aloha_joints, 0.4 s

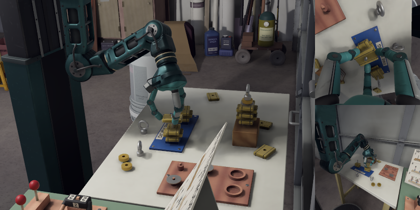R joints -16 -9 130 -32 -94 -135, 349 17 92, 0 0 -100, -78 63 -1, 46, tips 0 -31 153, 27 16 152, -28 16 153. Torso joints 729. Base. Camera 904 -974 647, -47 78 -42, 87 50 -5
[-0.282, -0.166, 2.265, -0.559, -1.635, -2.356, 0.31, 0.000, -0.031, 0.153, 0.027, 0.016, 0.152, -0.028, 0.016, 0.153, 0.729, 0.000, 0.000, 0.000]

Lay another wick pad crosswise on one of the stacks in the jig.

[-0.282, -0.194, 2.188, -0.559, -1.544, -2.298, 0.30, 0.000, -0.029, 0.153, 0.027, 0.015, 0.152, -0.026, 0.015, 0.152, 0.729, 0.000, 0.000, 0.000]
